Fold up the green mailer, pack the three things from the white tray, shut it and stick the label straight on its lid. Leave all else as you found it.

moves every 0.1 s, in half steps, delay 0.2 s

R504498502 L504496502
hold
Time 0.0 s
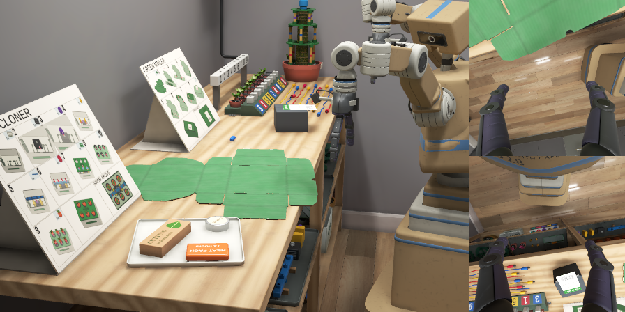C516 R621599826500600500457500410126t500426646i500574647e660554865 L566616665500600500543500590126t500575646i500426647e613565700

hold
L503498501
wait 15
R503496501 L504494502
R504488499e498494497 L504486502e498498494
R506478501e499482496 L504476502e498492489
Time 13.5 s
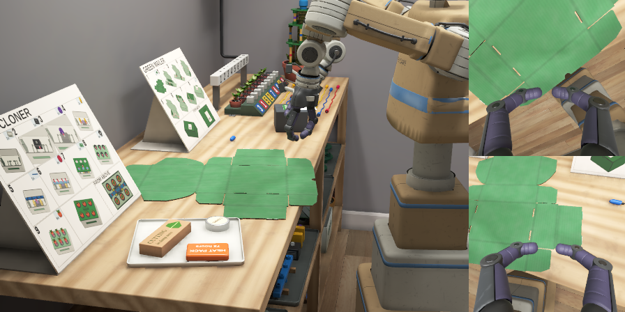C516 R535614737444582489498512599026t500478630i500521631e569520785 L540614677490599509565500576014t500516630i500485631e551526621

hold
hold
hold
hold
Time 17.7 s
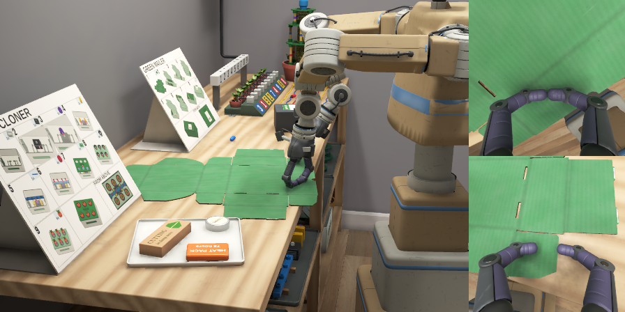C516 R542645734444582490499511599029t500478630i500523630e562556785 L539647678490599509565500576000t500509624i500492625e548549626

R500476490503504491500
R499472488508506487500i500495498
R498470482512506485500i500494498
R497470478514508485500i500492497
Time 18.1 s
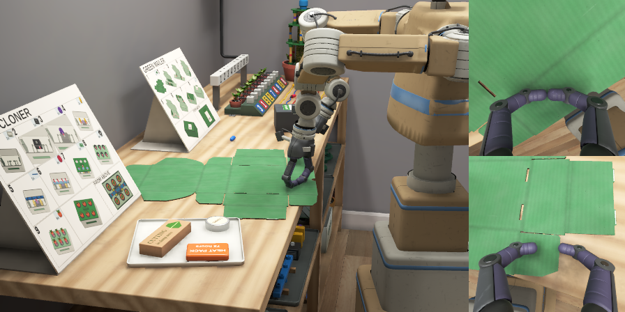C516 R542642733448585491500510599032t500477630i500526633e560551781 L539647678490599509565500576000t500509624i500492625e548549626

R498470472514510488500i500490496
R499470470514508493500i500488495e487460420
R499472462i500487495
R498474455i500485494
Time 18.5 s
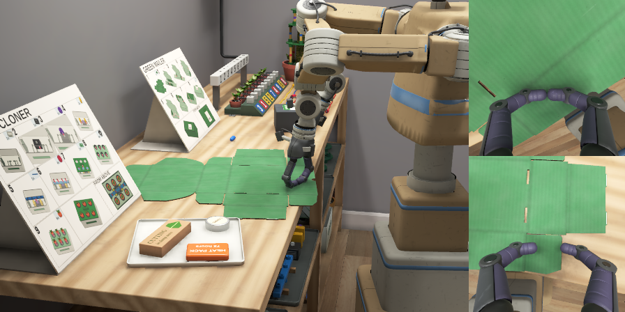C516 R541636730457590503506500600035t500477630i500529633e556542768 L539647678490599509565500576000t500509624i500492625e548549626

R501480451493498500500i500483494 L502508499
R500486447486496500500i500482494 L501508494
R502496443481494501500i500482496 L500510493
R503506444479492502500i500490500
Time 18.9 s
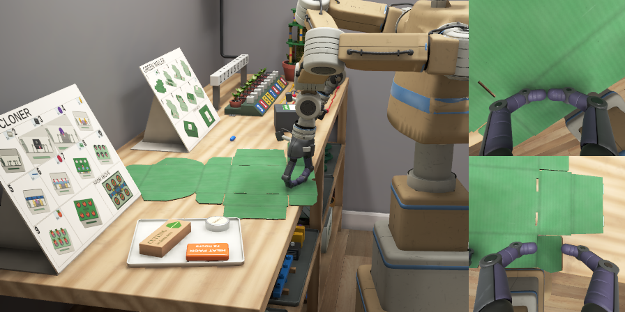C516 R540630724458591507507496600034t500477630i500528630e555536758 L539647678489599509565500576001t500509624i500492625e549549626

R502506453475488502500i500504503
R504512459465484502500i500509504
R503520469471486503500i500509504
R500526476485494503500
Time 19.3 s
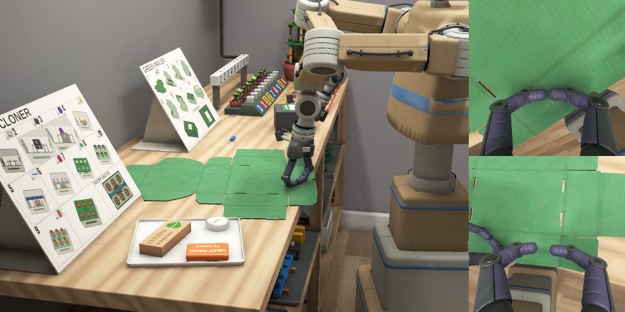C516 R540630711458590490501511599019t500477630i500513627e555539761 L538647678490599510565500576002t500511625i500492625e548549626

R500530478
R501532480
R501528487
R502526489
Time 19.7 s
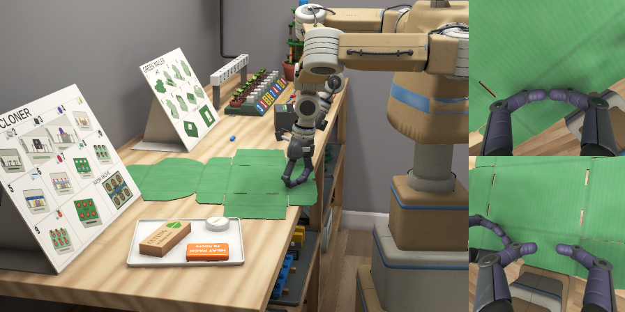C516 R540636705458587476495524597027t500477630i500521631e556548767 L538647678490599509565500576002t500511625i500492625e548549625

R503520493
R502510496
hold
hold
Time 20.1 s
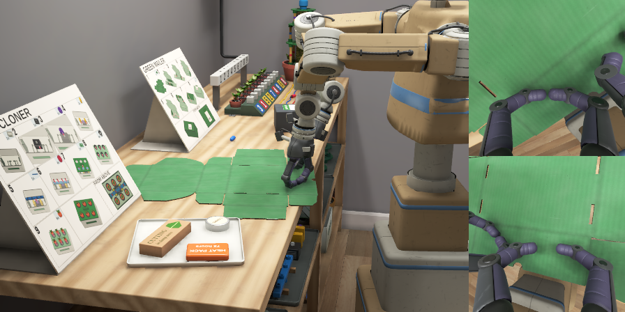C516 R540642703458587476495524597028t500477630i500522631e556554766 L538647678490599509565500576002t500511625i500492625e548549626

hold
hold
R502488503
R502472511
R503464522
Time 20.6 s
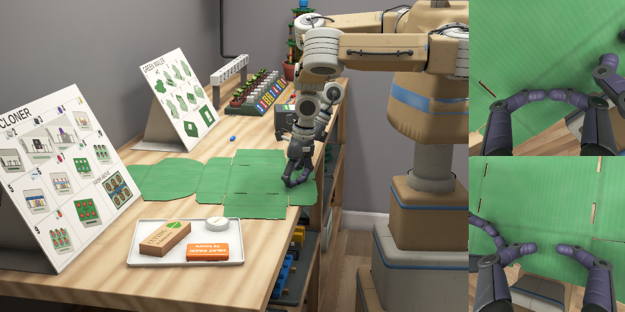C516 R540643703458587476495524597028t500477630i500522631e556554766 L538647678490599509565500576002t500511625i500492625e548549626

R503464529
R505470535e511474541
R504476538e515480548
R504472541e516472542
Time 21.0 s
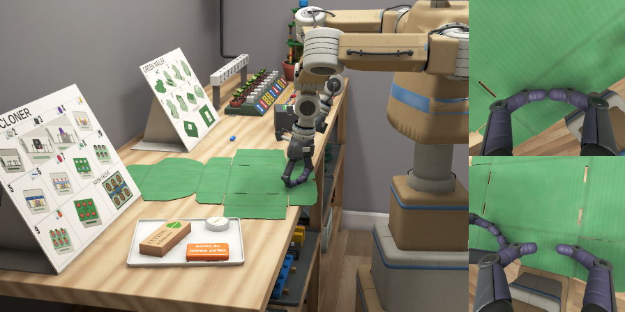C516 R541636708458587476495524597028t500477630i500522631e557549771 L538647678490599509565500576002t500510625i500492625e548549626

R504460538504502499500
R484454533508504497500 L504496495
R446458527508504494500 L504470495
R417480530507504493500 L482456498502500503500
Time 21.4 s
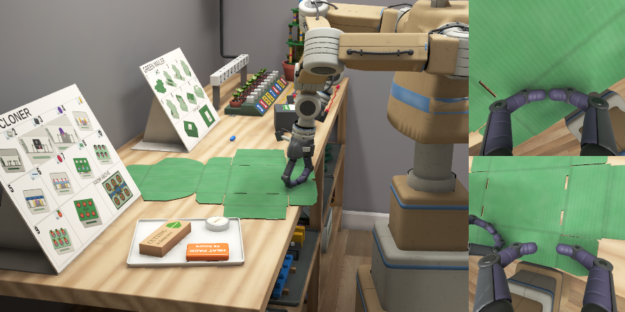C516 R541630717458588477495524597028t500477630i500522631e560542779 L538647678490599509565500576003t500511625i500491625e548549625

R400504539507502496500 L445460504507500507500t500502501i500498501
R397524551506502498500 L414476508511500512500i500499501
R401536560507502503500 L395488509513500515500
R403540561507502507500 L386496507514500517500
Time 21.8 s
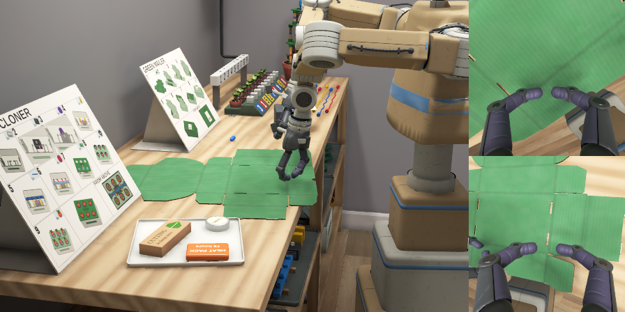C516 R524626724461590482499518598028t500477630i500522631e562539784 L533640678487599511565500576013t500515630i500486630e548544623

R400544559507504507500e489532483 L379498507515500519500
R408538543504502507500 L379498507515500519500
R427528521 L382496508515500519500
R456514506 L407506505513500515500
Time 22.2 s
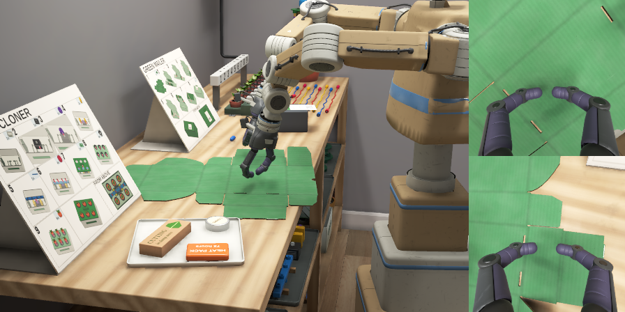C516 R502635737459590487500514599028t500477630i500522631e561545783 L507640680476595520565500576014t500516630i500485631e548547623

R483504500 L448522502508500509500
L484532501503500505500
R503498498 L498534501
L503524498
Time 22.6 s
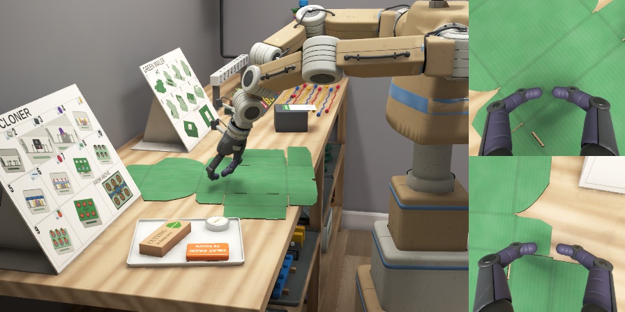C516 R490640741458590488500513599028t500477630i500522631e559549778 L487642681468590528565499576014t500516630i500485631e549554629

hold
hold
Lt500500502i500499502
Lt500500503
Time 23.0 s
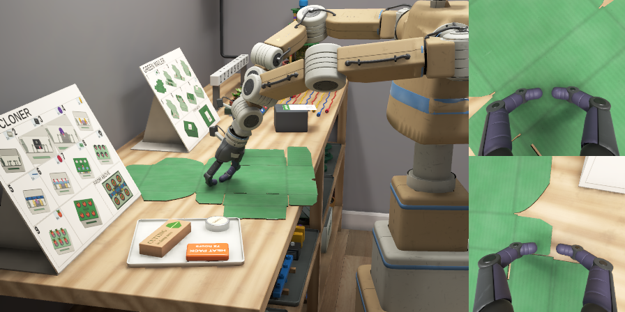C516 R491640740457590488500513599028t500477630i500522631e559549778 L486646682466590529565500576013t500515628i500486629e550558631

Li500498503
hold
R502498499 Lt500501503
Lt500501504
Li500498504
Lt500502504
L505514497
R501500497t500501500i500499500
R499512496 L505516497t500502504
R497524495 L505520497t500503504
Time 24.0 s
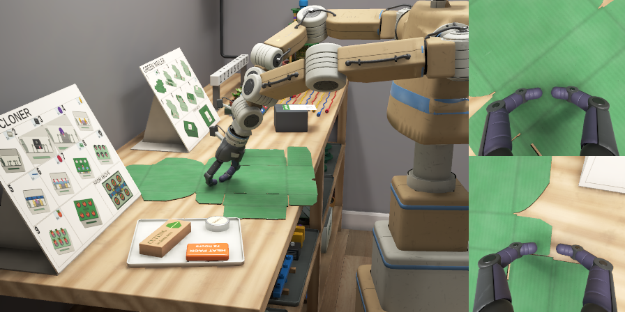C516 R491640741457590488500513599028t500477630i500522631e559550778 L486645682466590529565500576013t500515629i500485630e550558631

R498522497
R501518494 Lt500503505i500497504
R500510493
R500504490
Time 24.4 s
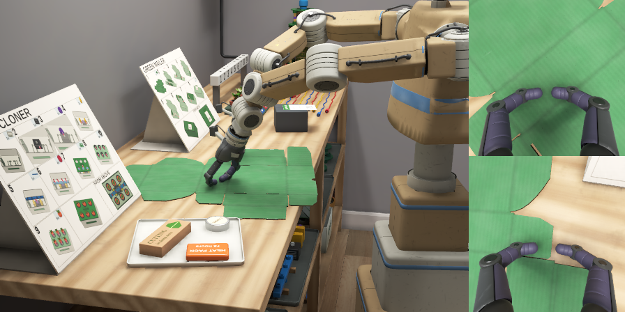C516 R490644740457590488500513599026t500478630i500521631e558553776 L486645682466590529565500576013t500515629i500486630e550559631

R500504486 L506520501
R502502484i500501501 L505520504i500497505
R502502489 L505520504t500504506i500497505
R502500492
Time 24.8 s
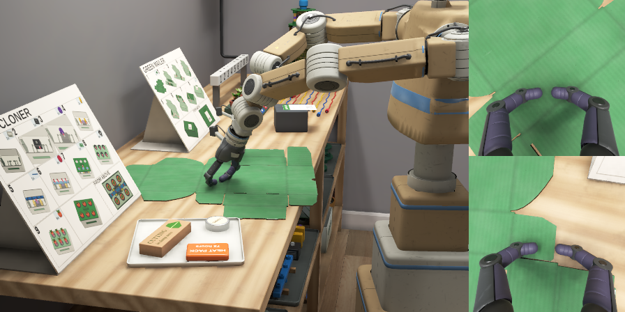C516 R490645738457590489500513599025t500478630i500520630e558554774 L486645682466590529565500576013t500515629i500485630e551559631

R503496493 Lt500505506i500496505
R501492494500500500500i500498501
R501486494502502499500 Lt500506506
R500478493504502499500i500496500 Li500495506
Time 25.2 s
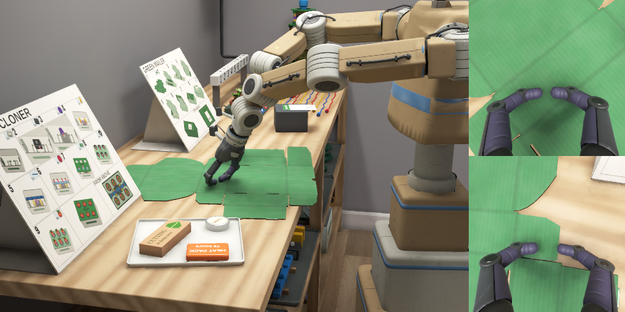C516 R490645737457590489500512599029t500478630i500524631e557554773 L486645682466590529565500576012t500514629i500486630e551559632

R499474488507502500500i500495499 Lt500507507
R499470484510504500500i500494499
R499470477512506499500i500493498 L508520502i500494506
R496470473514508500500i500491497 Lt500508507
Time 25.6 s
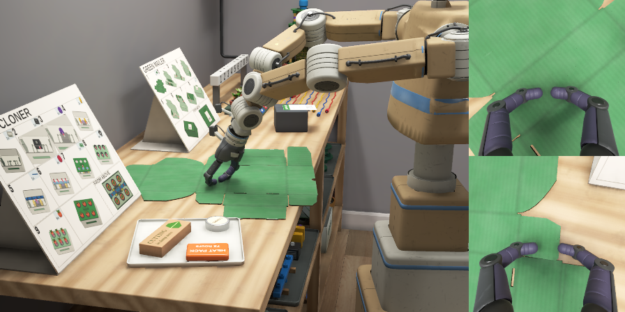C516 R490642736457590493502509600030t500478630i500525633e557551771 L486645682466590529565500576012t500514629i500486630e551559632

R497474471514508500500i500489495
R497476471512506499500i500487495 Lt500509507
R498482472i500486494 Li500493506
R500488478497498499500i500484494 L508520502
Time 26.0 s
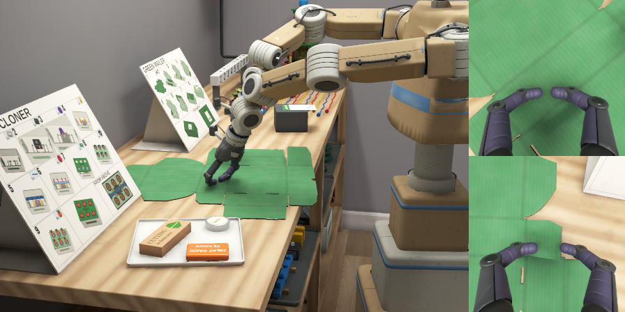C516 R489636733458591505507498600033t500478630i500528634e555548762 L486645682466590528565500576012t500514629i500486630e551559632

R503492498488492501500i500483493 L509520499t500510507
R506494515479490502500i500483494 L508520494i500492506
R508508533474488501500i500486494
R508522540471486500500i500491497 Lt500510507
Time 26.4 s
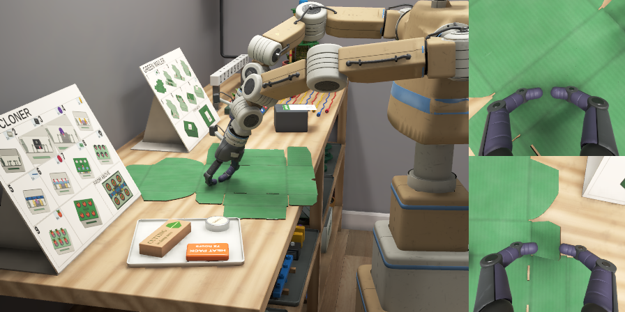C516 R489633732458591504507498600029t500478630i500524631e555546762 L486645682466590529565500576012t500514629i500486630e551559632

R507542532471488503500i500504503 Li500490506
R505552511475490502500i500509505 Li500490507
R503534491485492503500i500509504
R500510478i500506502 Li500489507
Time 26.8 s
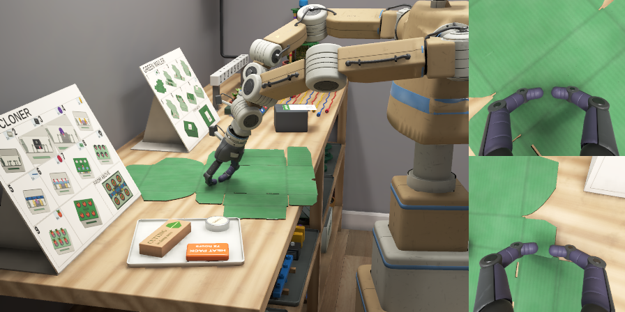C516 R490638738458589482498518598016t500478630i500511626e559550779 L486645682466590529565500576012t500515629i500487630e550559631

R500492471i500504501
R500482471 Lt500510507i500488507
R500472471 Li500487507
R498466472
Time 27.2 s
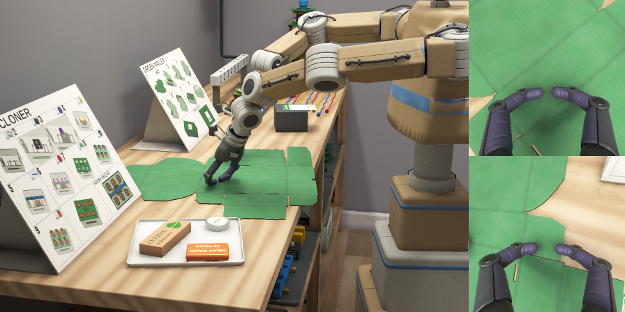C516 R490642735457587475494525597025t500478630i500520630e560554780 L486645682466590529565500576012t500515630i500487630e550559631

R499464470i500499500
R500464464 Li500486507
R500472461
R498478458 Li500485507
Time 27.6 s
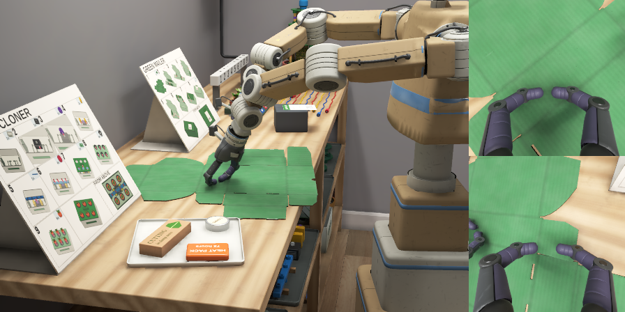C516 R490636728457587475494525597026t500478630i500521631e559551777 L486645682466590529565500576012t500515630i500487630e550559631

R497486456
R497494453 Li500484507
R499502452
R500508454
